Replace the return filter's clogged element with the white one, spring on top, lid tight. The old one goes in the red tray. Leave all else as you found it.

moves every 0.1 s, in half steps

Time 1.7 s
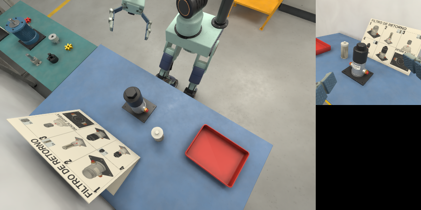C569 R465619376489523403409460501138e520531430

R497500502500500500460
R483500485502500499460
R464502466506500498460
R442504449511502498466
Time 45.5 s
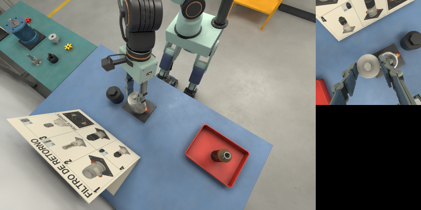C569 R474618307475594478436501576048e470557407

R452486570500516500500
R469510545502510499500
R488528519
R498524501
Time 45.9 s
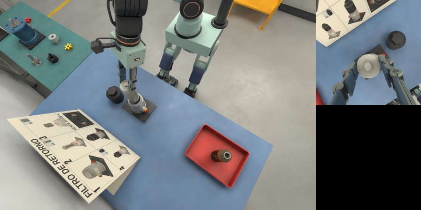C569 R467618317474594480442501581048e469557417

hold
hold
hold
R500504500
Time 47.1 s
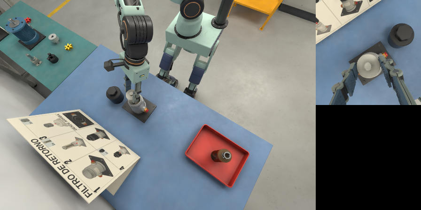C569 R467640316473594481442500581048e465562415

R503546501
R501530502
R500518500500500500519
hold
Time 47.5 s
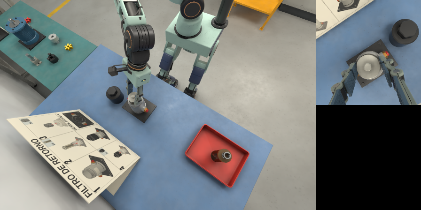C569 R467646316473594481442500581054e464563413

hold
hold
hold
hold
R500478500
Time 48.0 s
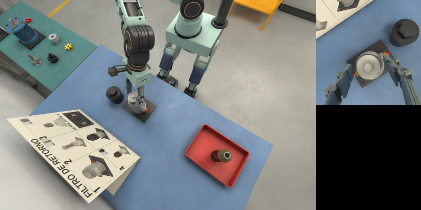C569 R467646316473594481442500581068e464563413

R502454499500500500478
R512438493500498500500e513484501
R529436482500494500500e515484490
R556452465500488500500e516486469
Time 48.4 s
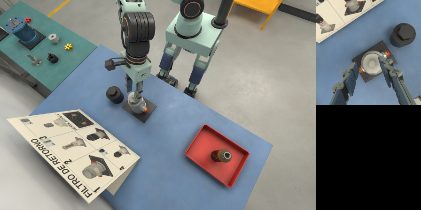C569 R468636315474594480441501581048e467560413

R578476451500484500500e516490447
R587490443499482503500e517494437
R587496443498480501500
R588496445498480501500
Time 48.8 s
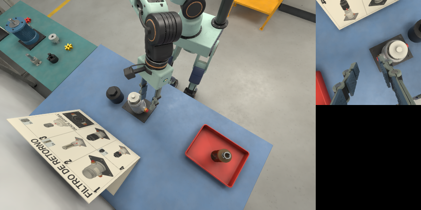C569 R487630303476594476430500572046e471559401

R588496445498480501500
R591496442500480500500e526504432
R589496442499480498500e523510431
R587496443497480499500e528510435
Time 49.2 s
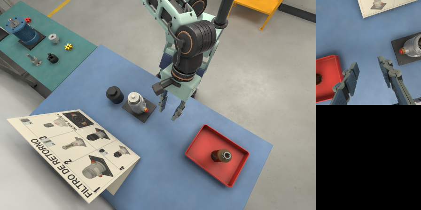C569 R507630291480594473420500560046e477559386

R588496445497480499500e534512434
R588496445498480501500e538514436
R590496443497480499500e542514436
R588496445497480499500e543516437
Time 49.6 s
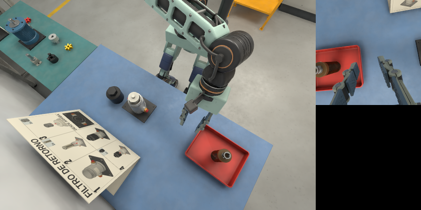C569 R526629279483594470412500548046e486562371

R588496445497480499500e548518437
R590496443498480501500e553520438
R590496443498480501500e558522442
R585502444497480499500e556526446
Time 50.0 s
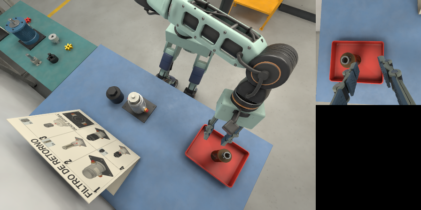C569 R546628267488594468406500534046e498566357

R577510449497482499500e551528454
R552522467497488499500
R524532485497494499500
R504522495
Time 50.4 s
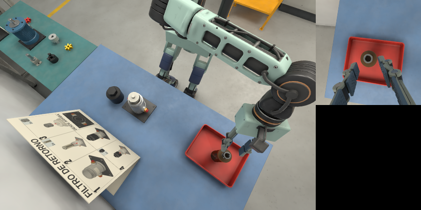C569 R557632259491594466403500525046e506571349

hold
R500500500
hold
R500502500500500500496
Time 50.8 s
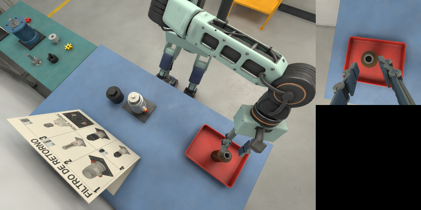C569 R557633259491593465403500525046e506572349

R498516494
R495534489
R496542486
R498540485
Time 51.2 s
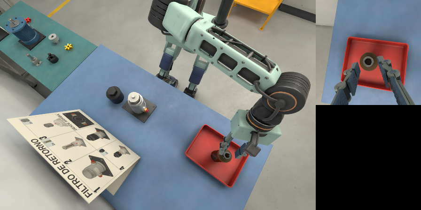C569 R557639257491593466403500525042e506574348

R498532489
R497522492e496514493
R498510497e497510495
R498506497e498506497
